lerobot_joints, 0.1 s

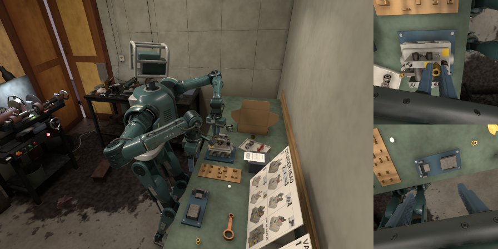R joints 130 77 -110 115 107 -104 39, 359 -361 283, -1 1 -100, -2 -100 -1, 80. L joints 103 24 -103 110 98 -79 158, 390 47 164, 1 0 -100, -96 27 -1, 13. Torso joints 450. Base. Camera 552 -1034 882, -26 82 -51, 96 27 -6
{"right_j1.pos": 129.7, "right_j2.pos": 77.1, "right_j3.pos": -110.0, "right_j4.pos": 114.9, "right_j5.pos": 106.6, "right_j6.pos": -103.7, "right_j7.pos": 39.4, "right_grip.pos": 73, "left_j1.pos": 102.8, "left_j2.pos": 24.3, "left_j3.pos": -102.7, "left_j4.pos": 109.8, "left_j5.pos": 98.3, "left_j6.pos": -79.0, "left_j7.pos": 157.5, "left_grip.pos": 12, "t1.pos": 450.4, "forward.pos": 0.0, "left.pos": 0.0, "turn_left.pos": 0.0}

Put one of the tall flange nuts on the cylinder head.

{"right_j1.pos": 129.7, "right_j2.pos": 77.1, "right_j3.pos": -110.0, "right_j4.pos": 115.0, "right_j5.pos": 106.6, "right_j6.pos": -103.7, "right_j7.pos": 39.4, "right_grip.pos": 73, "left_j1.pos": 102.2, "left_j2.pos": 24.2, "left_j3.pos": -103.2, "left_j4.pos": 109.5, "left_j5.pos": 97.8, "left_j6.pos": -79.0, "left_j7.pos": 157.4, "left_grip.pos": 0, "t1.pos": 450.4, "forward.pos": 0.0, "left.pos": 0.2, "turn_left.pos": 0.0}
